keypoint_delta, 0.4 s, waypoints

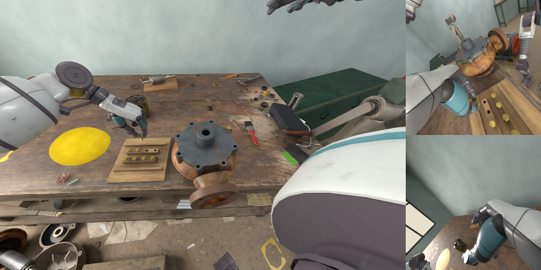R 280 50 661, -88 38 -30, -32 2 95, 84, tips 21 6 153, 30 110 155, 6 110 155. L -262 410 377, 3 100 0, -100 3 -3, 2, tips 21 -42 153, 24 -74 154, 9 -55 79. Base. Head -38 48. Camera 558, 0 74 67, 100 0 0

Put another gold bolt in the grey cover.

R501500500498501504501501495t500500500i500500500m500501500 L570437510505499499496499499t502487496i502511497m500499500 B500500500
